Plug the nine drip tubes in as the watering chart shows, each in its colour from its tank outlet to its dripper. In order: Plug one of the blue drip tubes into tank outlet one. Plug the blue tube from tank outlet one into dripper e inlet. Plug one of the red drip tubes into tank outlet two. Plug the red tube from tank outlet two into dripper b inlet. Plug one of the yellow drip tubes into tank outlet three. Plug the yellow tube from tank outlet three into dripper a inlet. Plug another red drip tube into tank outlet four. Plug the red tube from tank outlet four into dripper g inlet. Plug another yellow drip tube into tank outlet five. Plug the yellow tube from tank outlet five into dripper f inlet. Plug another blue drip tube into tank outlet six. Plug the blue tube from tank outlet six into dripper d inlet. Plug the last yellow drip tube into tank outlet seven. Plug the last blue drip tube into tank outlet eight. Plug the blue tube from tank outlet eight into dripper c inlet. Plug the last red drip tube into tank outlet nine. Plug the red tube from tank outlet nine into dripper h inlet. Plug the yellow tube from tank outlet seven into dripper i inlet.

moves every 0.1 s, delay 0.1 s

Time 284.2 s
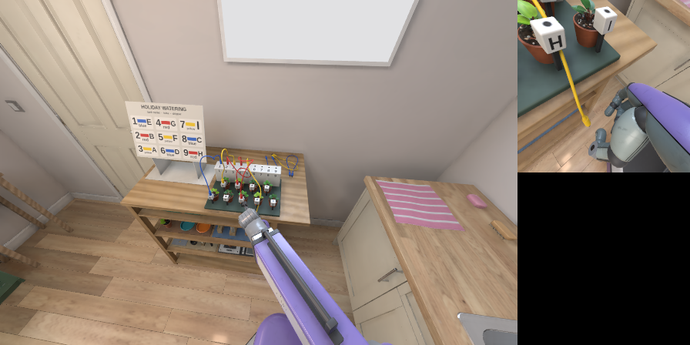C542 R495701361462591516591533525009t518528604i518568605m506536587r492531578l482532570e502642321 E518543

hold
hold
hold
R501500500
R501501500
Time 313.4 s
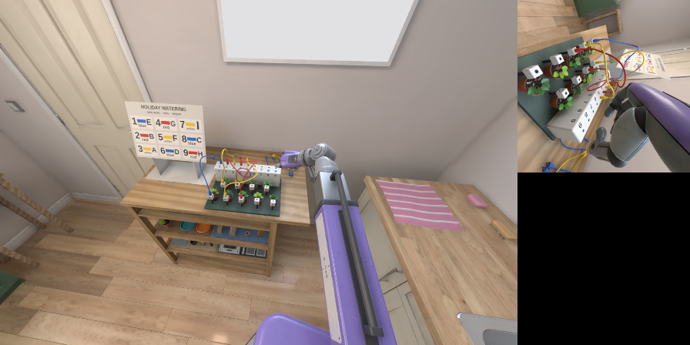C542 R532636408507579561401500512006t518529604i518566605m506536587r492531578l482532570e555599352 E518543

Rt500475517i497529514
Rt499469513i499528508
Rt497474506i500521500
Rt498484501
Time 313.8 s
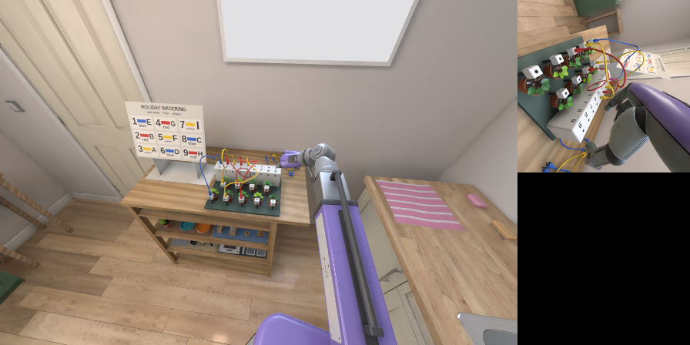C542 R532636408507579561401500512044t518506621i515594621m506536587r492531578l482532570e555599352 E518543

Rt498493500
hold
R502500500t499501500i500499501
R506505509499501500500t500505500i500495502
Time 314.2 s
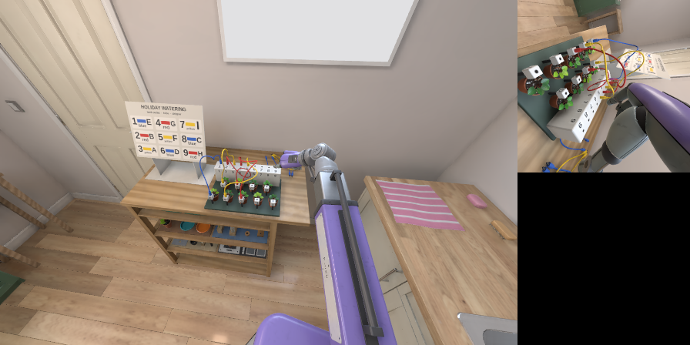C542 R532636408507579561401500512064t515490622i515603619m506536587r492531578l482532570e555599352 E518543

R511512521498503500500t500509499i500492502
R516519532498504500500t500510500i500491503
R519523538498504501500t500510500i500491502
R520524541498504501500t500510500i500493502
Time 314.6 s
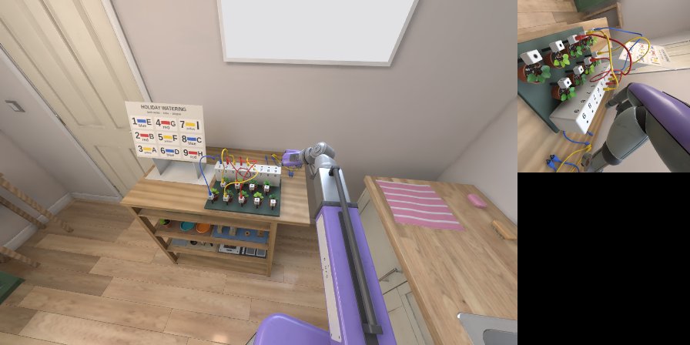C542 R537642417510580559401500516050t515500622i515594621m506536587r492531578l482532570e557602359 E518543

R521524542498505500500t500510500i500492501
R520525541498505500500t500509500i500491501
R520524541498505500500t500507500i500490501
R520524541498505501500t500506500i500489500
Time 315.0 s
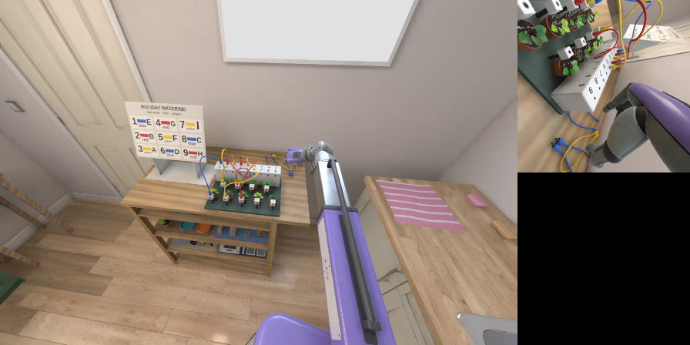C542 R544652434512582555402500522033t515512622i515583623m506536587r492531578l482532570e563609376 E518543

R520524541497505501500t500505500i500489500
R519527538498504500500t500505500
R516530533498504500500t500506500i500495500
R511535524t500507500i500495500
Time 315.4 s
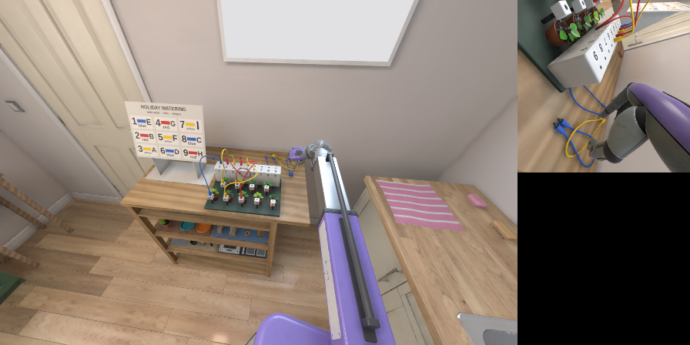C542 R553665451515585551404500528019t515519622i516571623m506536587r492531578l482532570e569620396 E518543

R506536515t500507500i500495500
R503532507t500504500
R502525503t500505500
R501514501t500504499i500496500
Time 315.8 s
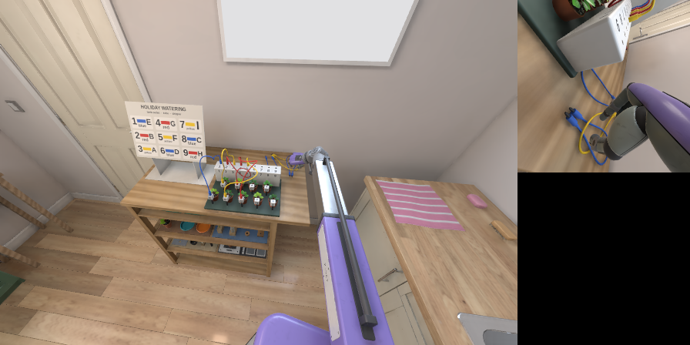C542 R554678456516585550404500529010t515526622i516566623m506536587r492531578l482532570e571631401 E518543

Rt501513496i502487497m500499497r500499497l501499498
Rt500502500i499500500m500501500r499500500l500500501
Ri499504501m500500501l500500501
hold
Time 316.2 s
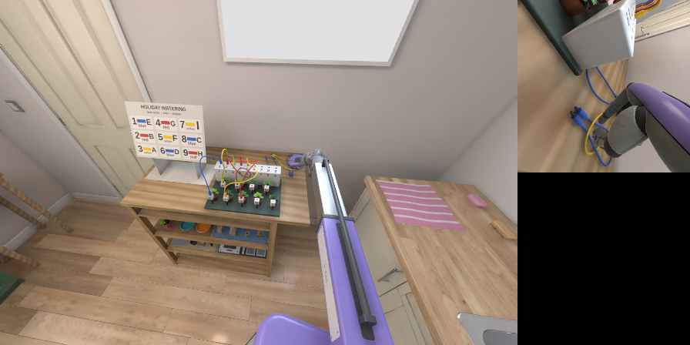C542 R554680456516585550404500529003t515531622i516563622m506536586r491531578l482532570e571633401 E518543

hold
Ri500501500
hold
R500497498
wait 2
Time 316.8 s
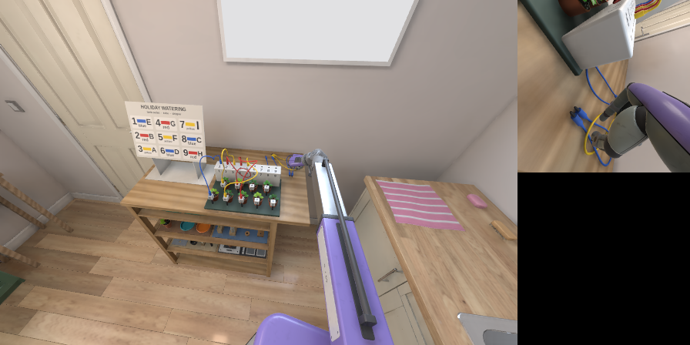C542 R554679456516585550404500529006t515530622i515565623m506536587r491531579l482532571e570633401 E518543

hold
R504510505
R506520510
R506523510
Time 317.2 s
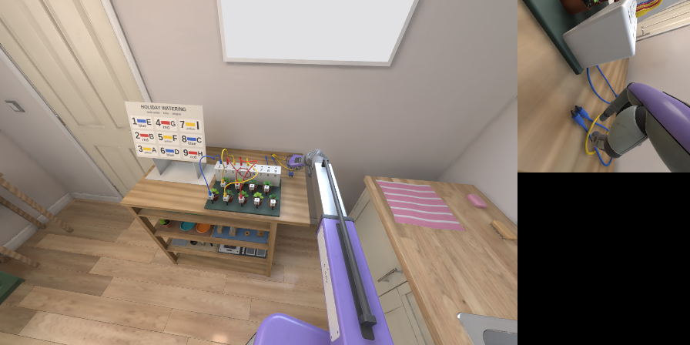C542 R555682458516585550404500529006t515530622i515565623m506536587r491531579l482532571e571634402 E518543

R503518505501501500500
R502513501
R501509500
R501506500
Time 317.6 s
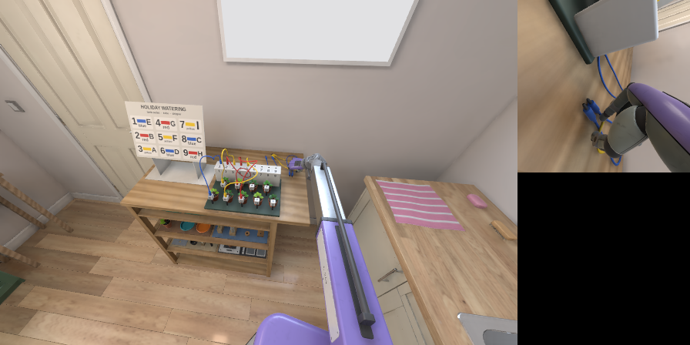C542 R556690460516585551405500530006t515530622i515565623m506536587r491531579l482532571e572642405 E518543

R500504499
hold
hold
R501499499
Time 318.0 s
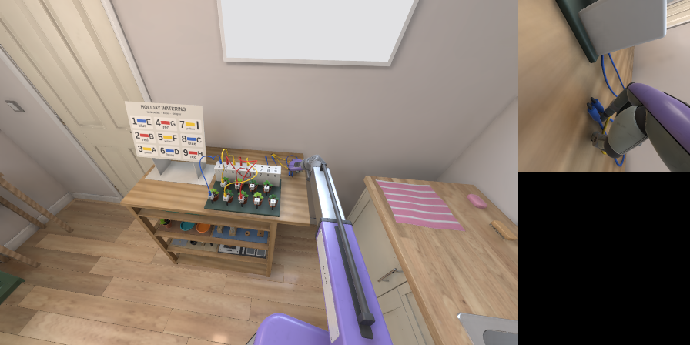C542 R556691460516585551405500530006t515530622i515565623m506536587r491531579l482532571e572643405 E518543

hold
hold
hold
hold
R500499499500499500500t500504500i500497500
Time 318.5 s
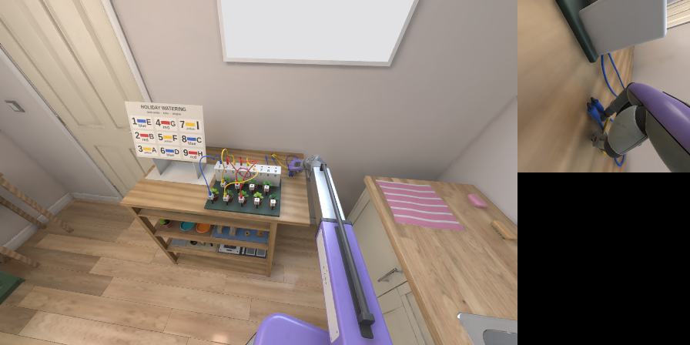C542 R556691461516585551405500530006t515530622i515565623m506536587r491531579l482532571e572643405 E518543

R501498499499499501500t500506500i500495499
Ri501495499
R501498498t501505500
R501498493500499500500t501504500i500502501
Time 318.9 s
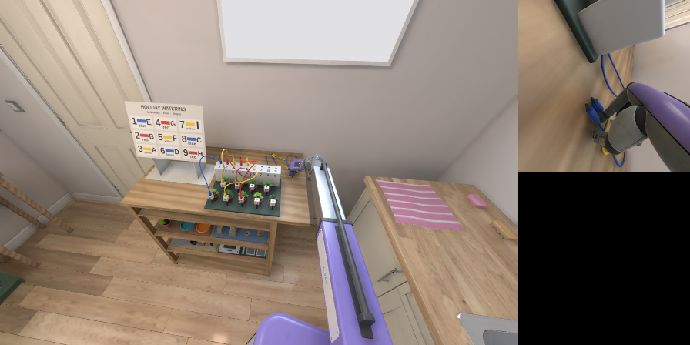C542 R556691460515585550404500529000t515535622i516560622m506536587r491531579l482532571e572643405 E518543

R501497487t500504500i499504501
R502496480500498500500t500505500i499503501
R502496474500497500500t500505500i500498500
R502497469499496500500t500505499i501495499
